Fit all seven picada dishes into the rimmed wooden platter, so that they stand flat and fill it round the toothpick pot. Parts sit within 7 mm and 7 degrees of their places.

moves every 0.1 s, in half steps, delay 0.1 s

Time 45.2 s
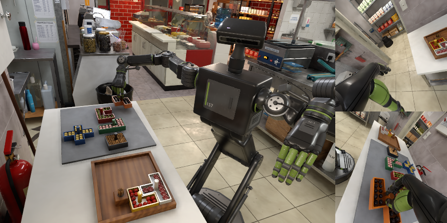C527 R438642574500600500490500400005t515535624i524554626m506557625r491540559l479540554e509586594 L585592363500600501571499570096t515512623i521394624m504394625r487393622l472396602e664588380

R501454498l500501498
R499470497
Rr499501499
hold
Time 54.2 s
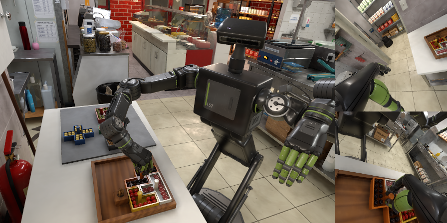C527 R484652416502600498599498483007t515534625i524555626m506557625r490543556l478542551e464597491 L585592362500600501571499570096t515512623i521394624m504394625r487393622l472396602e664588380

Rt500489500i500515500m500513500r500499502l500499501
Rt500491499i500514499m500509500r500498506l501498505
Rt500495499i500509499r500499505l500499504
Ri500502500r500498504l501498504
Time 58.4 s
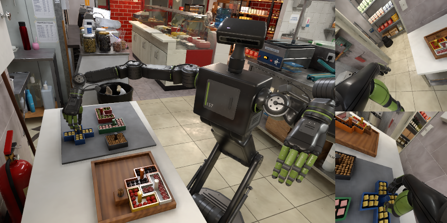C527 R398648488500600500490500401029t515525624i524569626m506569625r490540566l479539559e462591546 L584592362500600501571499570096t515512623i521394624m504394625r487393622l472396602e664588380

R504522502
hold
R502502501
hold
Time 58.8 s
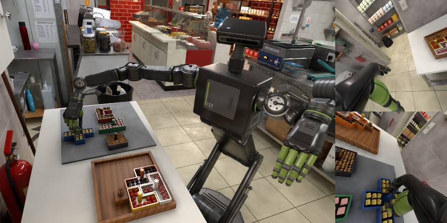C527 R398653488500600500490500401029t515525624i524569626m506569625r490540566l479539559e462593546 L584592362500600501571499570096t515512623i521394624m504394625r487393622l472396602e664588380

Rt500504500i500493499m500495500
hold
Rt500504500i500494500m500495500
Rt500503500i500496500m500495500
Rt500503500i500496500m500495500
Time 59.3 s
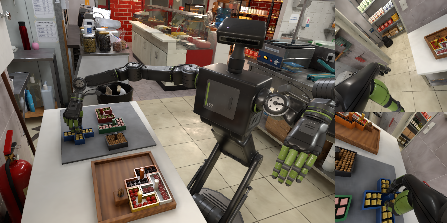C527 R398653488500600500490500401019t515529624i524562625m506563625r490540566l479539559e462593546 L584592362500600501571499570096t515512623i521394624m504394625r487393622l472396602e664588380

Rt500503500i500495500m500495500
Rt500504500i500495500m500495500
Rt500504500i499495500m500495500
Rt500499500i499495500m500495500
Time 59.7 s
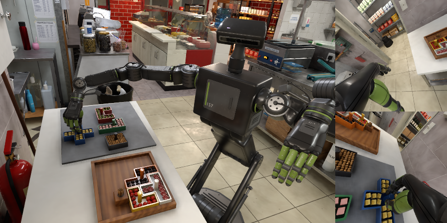C527 R398652488500600500490500401009t515532624i524557625m506557625r490540566l479539559e462593546 L584592362500600501571499570096t515512623i521394624m504394625r487393622l472396602e664588380

Ri500495500m500500499
Rt500505499i500498499m500498499
Rt501511497i499498498m500497498r500501498l500501499
Rt501511497r500500497l501500497
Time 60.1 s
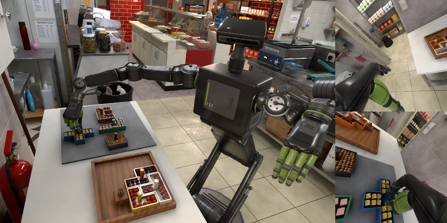C527 R398652488500600500490500401008t515532624i524554626m506556625r490540566l479539559e462593545 L584592362500600501571499570096t515512623i521394624m504394625r487393622l472396602e664588380

Rr500500497l501501497
R503492499i499496499m500496498r500500497
R503484499t501508498r500500497l501500498
R500468500m499495498r500500497l500500498
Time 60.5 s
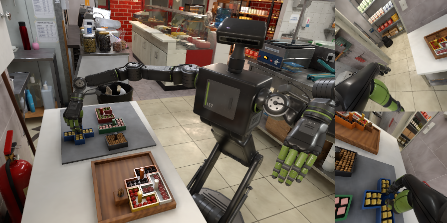C527 R398652488500600500490500401007t515534624i524555625m507556625r490540562l479540556e462593546 L584592362500600501571499570096t515512623i521394624m504394625r487393622l472396602e664588380

R500448500t500509498i499495498r500500497l500500498
R502432501t500511497m499494498r500501497l500500498
R504428502t500512497i499494498l500501498e501472507
R502436501m500494497r500501498l500501498
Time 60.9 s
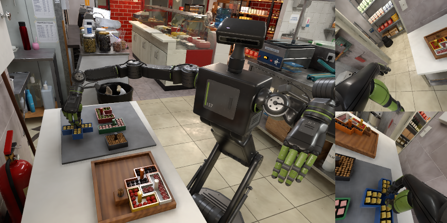C527 R398642488500600500490500401006t515534624i524554625m506556626r490541559l479540553e462590547 L584592362500600501571499570096t515512623i521394624m504394625r487393622l472396602e664588380

R503452499r500501498
R503472499m500493496l500501499
R503486499
Rr499501499l500501499
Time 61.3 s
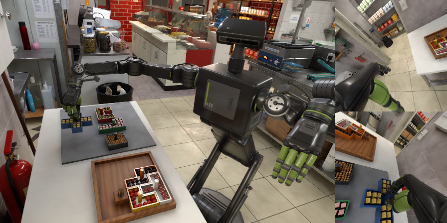C527 R398634488500600500490500401005t515534624i524554625m506556626r490542557l478541551e462587547 L584592362500600501571499570096t515512623i521394624m504394625r487393622l472396602e664588380

hold
hold
R510494490
R521492478
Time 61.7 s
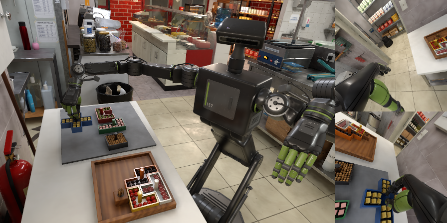C527 R398634488500600500490500401005t515534624i524554625m506556625r490542556l478542551e462587547 L584592362500600501571499570096t515512623i521394624m504394625r487393622l472396602e664588380

R539490458
R554488439498500499500
R569490419498498499500
R579494411e497494496
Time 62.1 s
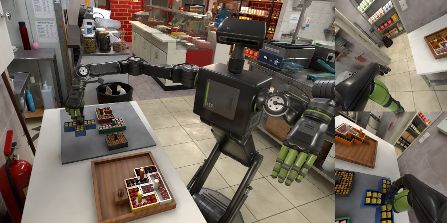C527 R407633477501600500490500401005t515534624i524554625m506556625r490542556l478542551e463586549 L584592362500600501571499570096t515512623i521394624m504394625r487393622l472396602e664588380

R582494406e495492488
R581494407498500499500e492494477
R582496408e492494468
R582496408498498499500e487494461
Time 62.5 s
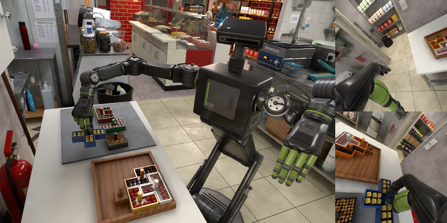C527 R423633457501600499491499400005t515534624i524554625m506556625r490542556l478542551e462585546 L584592362500600501571499570096t515512623i521394624m504394625r487393622l472396602e664588380

R581494407e488492452
R581494407
R581494407498500499500
R581496407
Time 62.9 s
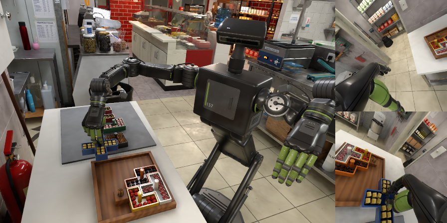C527 R441633436501600499492499400005t515534624i524554625m506556625r490542556l478542551e459584535 L584592362500600501571499570096t515512623i521394624m504394625r487393622l472396602e664588380

R580500409497498501500e493492425
R573508417497498501500e497494423
R553524440e500504443
R532540467498500499500e500516466
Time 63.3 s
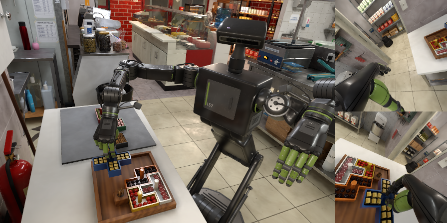C527 R456634417501600498493498400005t515534624i524554625m506556625r490542556l478542551e457583520 L584592362500600501571499570096t515512623i521394624m504394625r487393622l472396602e663588380

R513538489e500516484
R503526499
R500510504
hold
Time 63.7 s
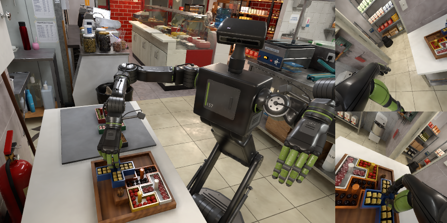C527 R459642414502600497493497400005t515534624i524554625m506556625r490542556l478542551e457586515 L584592362500600501571499570096t515512623i521394624m504394625r487393622l472396602e664588380

hold
hold
hold
hold
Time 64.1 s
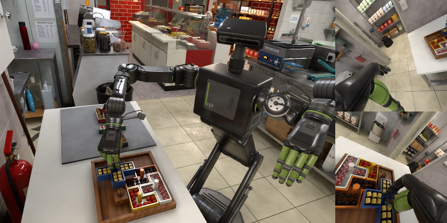C527 R459642414502600497493497400005t515534624i524554625m506556625r490542556l478542551e457586515 L584592362500600501571499570096t515512623i521394624m504394625r487393622l472396602e664588380

R498496504
hold
hold
R501494503
hold
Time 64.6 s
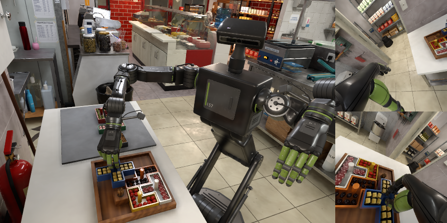C527 R459642414502600497493497400005t515534624i524554625m506556625r490542556l478542551e457586515 L584592362500600501571499570096t515512623i521394624m504394625r487393622l472396602e664588380

R501496503
R499500502
R497504501
R498506499t500511496m500494497r500501500
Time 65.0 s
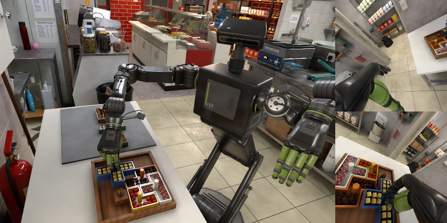C527 R459642415502600497493497400005t515534624i524554625m506556625r490542556l478542551e457586515 L584592362500600501571499570096t515512623i521394624m504394625r487393622l472396602e664588380

R499506502500502500500
R501506503
R501504503
R504504502
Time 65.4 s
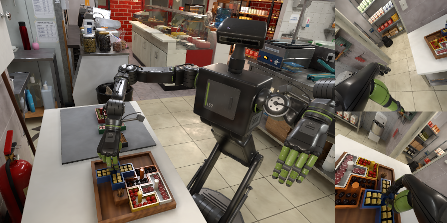C527 R458645414502600497492497400005t515534624i524554625m506556625r490543556l478542551e458587515 L584592362500600501571499570096t515512623i521394624m504394625r487393622l472396602e664588380

R504504500500498500500
R506504501
R506504501
R505506503
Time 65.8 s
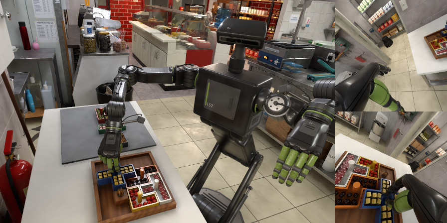C527 R459646414502600497493498400005t515534624i524554625m506556625r490543556l478542551e458588514 L584592362500600501571499570096t515512623i521394624m504394625r487393622l472396602e664588380

R504506502
R499506502
R497506501
R497506501
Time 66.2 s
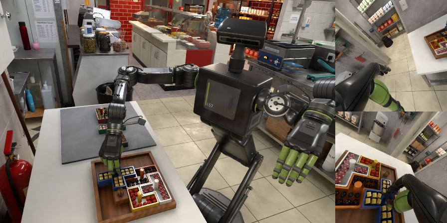C527 R460648414502600497493498400005t515534624i524554625m506556625r490543556l478542551e458589514 L584592362500600501571499570096t515512623i521394624m504394625r487393622l472396602e664588380

R499506502
R501506503
R501506503
R501504503
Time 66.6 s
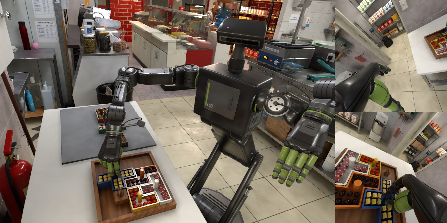C527 R459651414502600497493498400005t515534624i524554625m506556625r490543556l478542551e458590513 L584592362500600501571499570096t515512623i521394624m504394625r487393622l472396602e664588380

R501502503
hold
R501496503
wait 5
R501498503t500511497i499496499m500495498
Rt500505499i499498499m500498499
Rt500499500i500501500m500501500
Rt500497500i500503500m500503500
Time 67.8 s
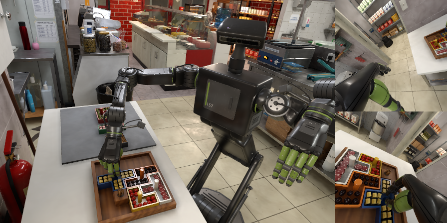C527 R459652414502600497493497400006t515534624i524554625m507556626r490543556l478542551e458591513 L584592362500600501571499570096t515512623i521394624m504394625r487393622l472396602e664588380

Rt500496500i500504500m500504500
Rt500489500i500513500m500513500r500499502l500499501
Rt500493500i500513500m500511500r500500504l501498505
Rt500496500i500509500m500507500r500499504l500499504
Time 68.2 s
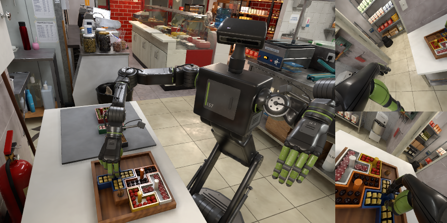C527 R459652414502600497493498400023t515526625i524563625m507565626r490542557l478541551e458591513 L585592362500600501571499570096t515512623i521394624m504394625r487393622l472396602e664588380

Rr500498506l501498504
Rr500498505l501499505
Rr500500503l501499504
R499482502r500500502l500500502
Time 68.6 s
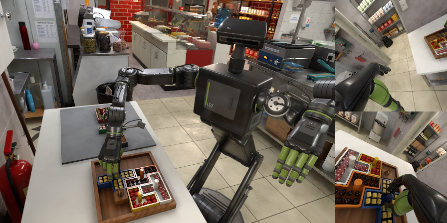C527 R459652414502600497493498400029t515524624i524569625m507569626r490541564l479539558e458591513 L584592362500600501571499570096t515512623i521394624m504394625r487393622l472396602e664588380

R501458503r500500502l500500501
R495442529499494502500
R489440569499484502500
R482456604502478501500
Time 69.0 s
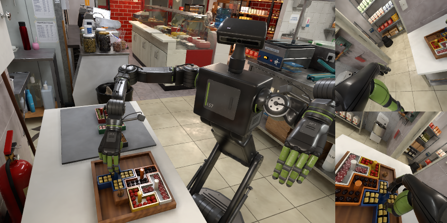C527 R459643417501600497496497400029t515524624i524569625m507569626r490541566l479539559e457588516 L585592362500600501571499570096t515512623i521394624m504394625r487393622l472396602e664588380

R478478623502474501500
R476494631502470501500
R475500632500470500500
R472502630503470499500e529496596
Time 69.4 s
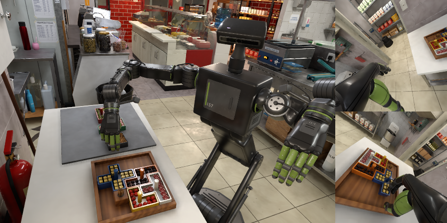C527 R454639443500600498515498401029t515524624i524569625m507569626r490541566l479539559e460587538 L584592362500600501571499570096t515512623i521394624m504394625r487393622l472396602e664588380

R466504625503470499500
R471504614502472501500
R485508606502476501500
R496508582503482499500
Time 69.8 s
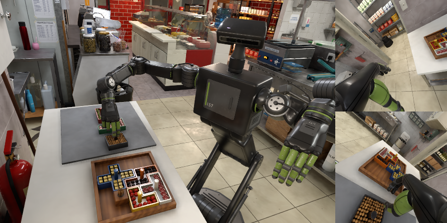C527 R448640468499600499535499406029t515524624i524569625m507569626r490541566l479539559e466587556 L584592362500600501571499570096t515512623i521394624m504394625r487393622l472396602e664588380

R501506553503490499500
R502502526
R500500509500498500500
hold
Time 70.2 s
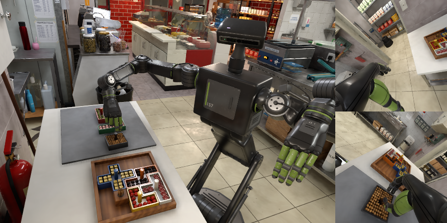C527 R448641478500600500541500409029t515524624i524569625m507569626r490541566l479539559e471587564 L584592362500600501571499570096t515512623i521394624m504394625r487393622l472396602e664588380

hold
hold
R502498501
R500504500
R496518495
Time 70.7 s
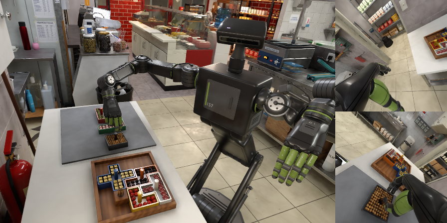C527 R448641478500600499542500409029t515524624i524569625m507569626r490541566l479539559e471587564 L584592362500600501571499570096t515512623i521394624m504394625r487393622l472396602e664588380

R494534494
R495540497
R498540499
R502532501
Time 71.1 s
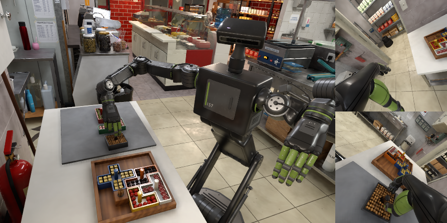C527 R447649477500600500542500409029t515524624i524569625m507569626r490541566l479539559e470588562 L584592362500600501571499570096t515512623i521394624m504394625r487393622l472396602e664588380

R502520501
hold
hold
Rt500503500i500497500m500497500
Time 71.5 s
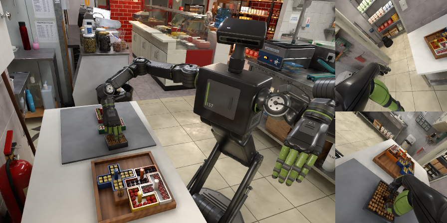C527 R447653477500600499542500409029t515524624i524569625m507569626r490541566l479539559e469589561 L584592362500600501571499570096t515512623i521394624m504394625r487393622l472396602e664588380

Rt500505500i500495500m500494500
Rt500505500i500495500
Rt500505500i500494500m500494500
Rt500504500i500495500m500494500
Rt500505500i500494500m500494500
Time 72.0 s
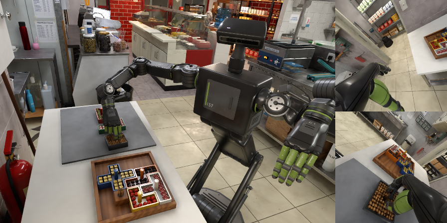C527 R447652477500600499542500409018t515530624i524563626m507563626r490541566l479539559e469589561 L584592362500600501571499570096t515512623i521394624m504394625r487393622l472396602e664588380

Rt500500499i500494500m500494500
Rt500499500i500494500m500494500
Rt500499500i500494500m500494500
Rt500502500i499498499m500498499
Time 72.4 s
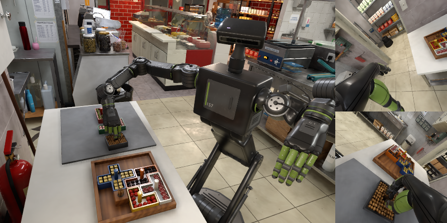C527 R447652477500600499542500409010t515531624i524556626m507556626r490541566l479539559e469589561 L584592362500600501571499570096t515512623i521394624m504394625r487393622l472396602e664588380

R501500503t500507498i499498498m499497497r500500499l500500499
Rt501510497i499498498m499497497r500500497l501500497
Ri499497499
R500492500i499495499m500496498r500500497l501501497
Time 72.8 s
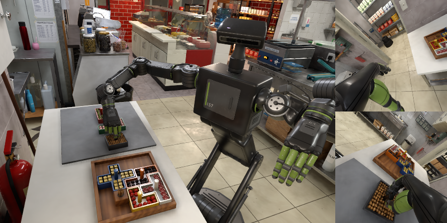C527 R447653478500600499542500409007t515532624i524555625m506554625r490541565l479539558e469589561 L584592362500600501571499570096t515512623i521394624m504394625r487393622l472396602e664588380

R500484500r500500497l501501497
R501466498m500495498
R503448499t500508498r500500497l500500498
R502434501t500509498l500500498
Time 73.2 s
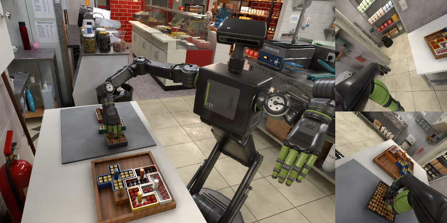C527 R447650478500600500542500409006t515533624i524554626m506554625r490541561l479540555e470589562 L584592362500600501571499570096t515512623i521394624m504394625r487393622l472396602e664588380

R502430501t500510497i498494498r500501497l500500498
R500440500t500512497m499495498l500501498
R500458500r500501498
R502476501r500501498
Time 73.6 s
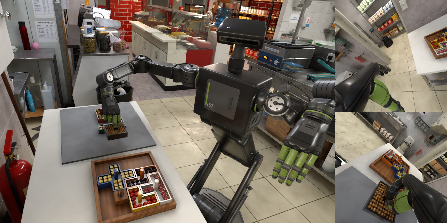C527 R447637478499600499542500409006t515533624i524554626m506554625r490541558l479540552e470587563 L584592362500600501571499570096t515512623i521394624m504394625r487393622l472396602e664588380

Ri499493497l500501499
Rr499501499
hold
hold
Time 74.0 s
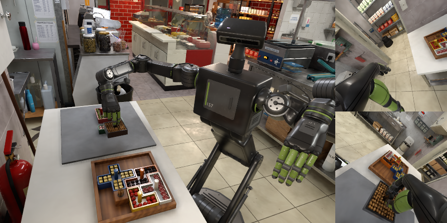C527 R447634478500600499542500409005t514533624i524554625m506554626r490542556l478541551e470587563 L584592362500600501571499570096t515512623i521394624m504394625r487393622l472396602e664588380

hold
R501498498
hold
hold
R508494489
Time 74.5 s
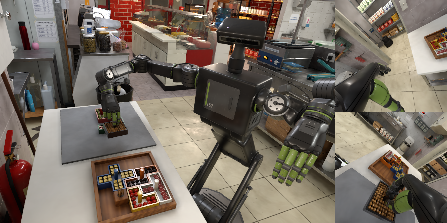C527 R447634477500600499542500409005t514533624i524553625m506554626r490543556l478542551e470587563 L584592362500600501571499570096t515512623i521394624m504394625r487393622l472396602e664588380

R517492477
R530490457500502500500
R544490440498504499500e482496474
R560492424498506499500e476492464
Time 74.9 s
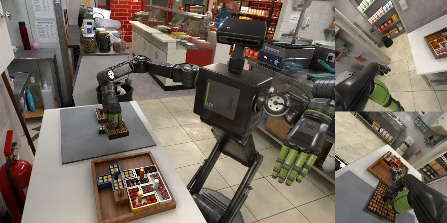C527 R450634472500600500541500409005t514533624i524553625m506554626r490543556l478542551e469587560 L584592362500600501571499570096t515512623i521394624m504394625r487393622l472396602e664588380

R569494419498506499500e478494456
R578496420496506498500e479498452
R583498424496506498500e480498450
R585502433496506498500
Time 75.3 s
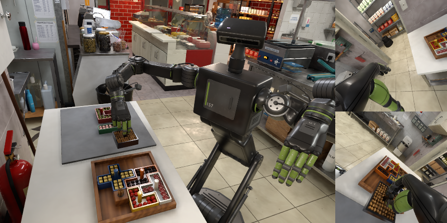C527 R464633455501600498537498407005t514533624i524553625m506554626r490543556l478542551e464586551 L584592362500600501571499570096t515512623i521394624m504394625r487393622l472396602e663588380

R582510442498506499500
R560526462498504499500
R536540481
R515538494498502499500
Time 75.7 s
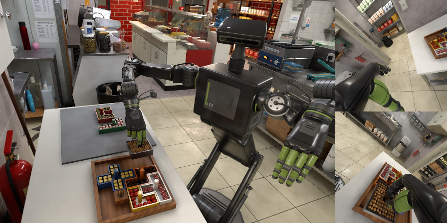C527 R480636442501600497534497406005t514533624i524553625m506554626r490543556l478542551e460586540 L585592362500600501571499570096t515512623i521394624m504394625r487393622l472396602e663589380

R504524500
R500510504
hold
hold
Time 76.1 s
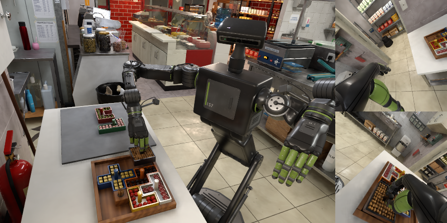C527 R482643441502600497533496406005t514533624i524553625m506554626r490543556l478542551e460589539 L584592362500600501571499570096t515512623i521394624m504394625r487393622l472396602e663589380

hold
hold
hold
R498496504
